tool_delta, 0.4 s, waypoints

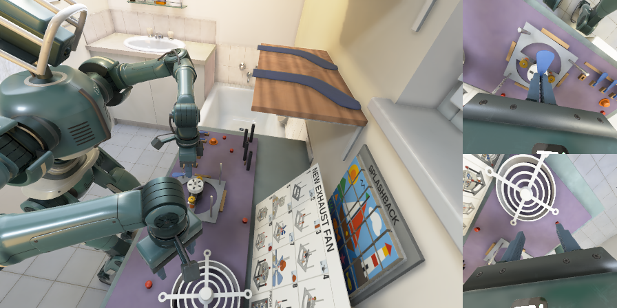R -83 493 202, -1 100 0, -69 0 -72, 63. L -100 528 496, -2 100 -3, -15 3 99, 4. Base. Camera 675, 5 66 75, 100 -7 0

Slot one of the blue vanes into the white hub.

R500500500 L499497526501500499496 B500500500
